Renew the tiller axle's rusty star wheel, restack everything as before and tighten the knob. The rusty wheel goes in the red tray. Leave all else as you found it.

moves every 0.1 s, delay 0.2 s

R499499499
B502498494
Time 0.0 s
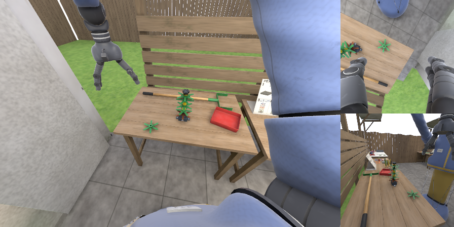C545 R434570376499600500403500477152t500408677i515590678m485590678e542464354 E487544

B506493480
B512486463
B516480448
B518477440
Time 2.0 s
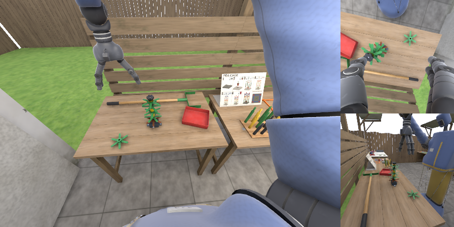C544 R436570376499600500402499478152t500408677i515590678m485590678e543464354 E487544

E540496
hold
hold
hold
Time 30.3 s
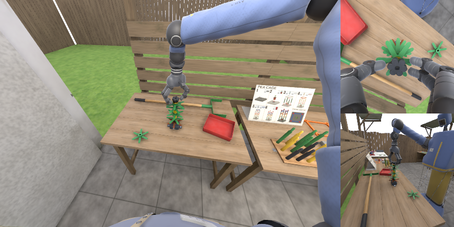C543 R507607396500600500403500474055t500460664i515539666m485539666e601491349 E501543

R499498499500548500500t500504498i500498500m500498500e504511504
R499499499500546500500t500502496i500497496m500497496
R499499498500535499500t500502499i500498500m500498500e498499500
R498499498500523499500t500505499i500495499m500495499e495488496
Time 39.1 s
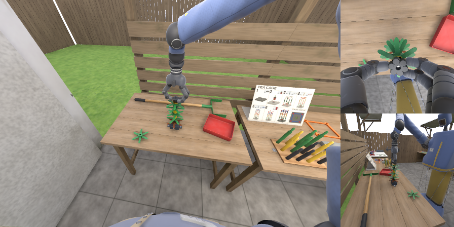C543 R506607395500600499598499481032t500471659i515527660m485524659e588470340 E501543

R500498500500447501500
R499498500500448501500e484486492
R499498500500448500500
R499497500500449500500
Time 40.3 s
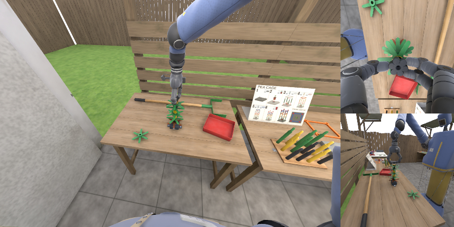C543 R507606395500600500522500598031t500471659i515527660m485524659e578459333 E501543

R498482500
R498477499500502500500
R500478498500507500500t500512495i500488495m500493497
R503482496500513500500t500509496i500490496m500495498
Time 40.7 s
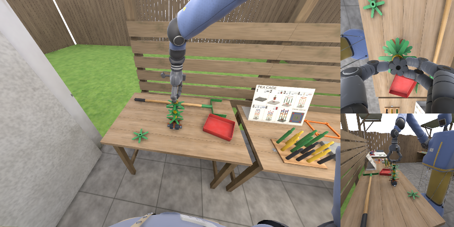C543 R507601395500600500523500597031t500471659i515527660m485524659e579457331 E501543

R509489494500517499500
R514495491500518499500t500510496
R518502488500519500500t500512495i500489495m500493497e532515505
R521507487500519500500t500513495i500488495e540523509
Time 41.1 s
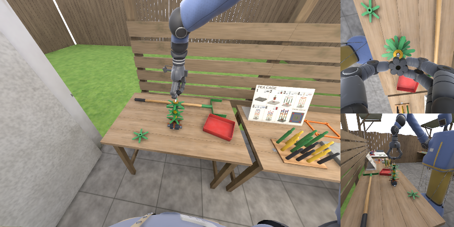C543 R510595394500600500541500591032t500471659i515527660m485524659e583455328 E501543

R524513486500519500500t500513494i500487494m500492496e543530512
R524516485500519499500i500487495m500492497e541531511
R524520485500519499500e542536512
R524522486500519499500e538534509
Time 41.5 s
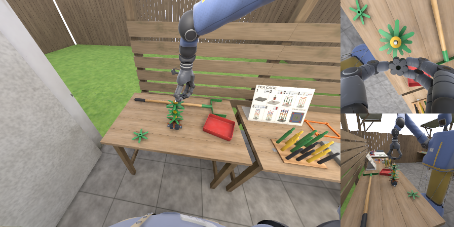C543 R519599389500600500565500576031t500471659i515527660m485524659e598462330 E501543

R524524486499519500500e532528505
R523525487500519500500e527524503
R521525489500519499500e530533507
R519527490500519499500e530538508
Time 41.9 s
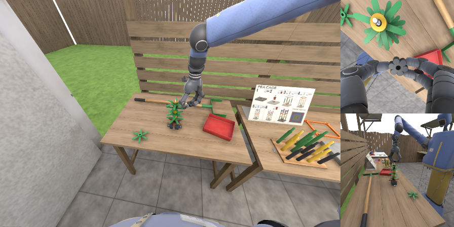C543 R530609383500600499584501555031t500471659i515527660m485524659e614475333 E501543

R518527492500519500500
R516526493500518500500
R513524495500518499500
R510524496500519499500
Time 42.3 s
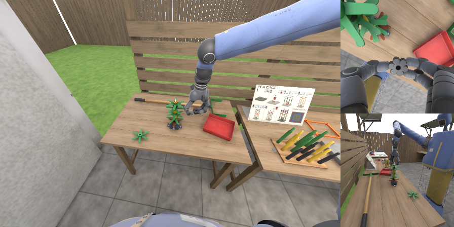C543 R539621380500600500596500529031t500471659i515527660m485524659e625488335 E501543

R508523498500519500500
R508523500500519500500e508519505
R506521501500519499500e505516506
R503520502501519499500e503517507
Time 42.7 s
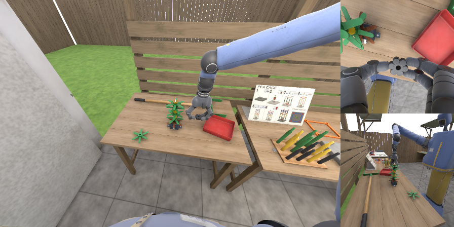C543 R543632379500600499600500502031t500471659i515527660m485524659e630497337 E501543

R501519502501519500500e503518506
R500518503500519500500
R499516504500519500500
R498515504501518499500
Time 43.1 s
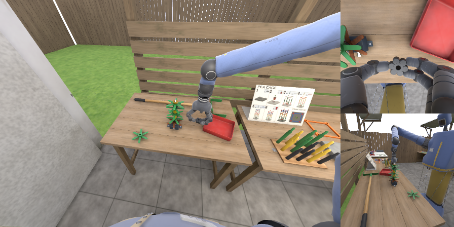C543 R545641380500600499596500473031t500471659i515527660m485524659e631503339 E501543

R498514505501518499500
R497513505500519500500
R497512505500519500500
R497512504501519500500e498512506
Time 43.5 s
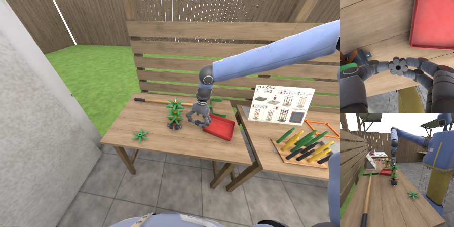C543 R545648383500600499585499448031t500471659i515527660m485524659e631510343 E501543

R496511504501519500500
R496510503501518500500
R497510503501518500500
R498509503501519500500
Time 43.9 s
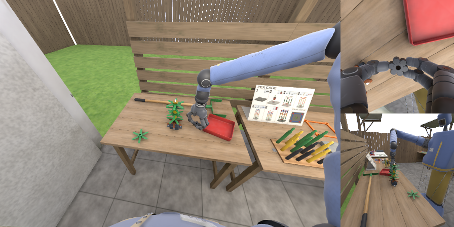C543 R543654385500600499567500426031t500471659i515527660m485524659e630515345 E501543

R499509502500519500500
R499508501500519500500
R499508500500519500500e501510502
R499508499500519500500
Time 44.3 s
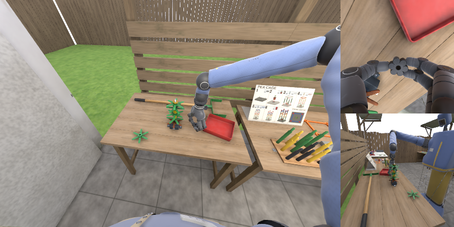C543 R543658386499600500544500410031t500471659i515527660m485524659e630520347 E501543

R499506499500516499500
R499507499500513499500
R499514499501508500500
R499520499t500510496i500489495m500495498
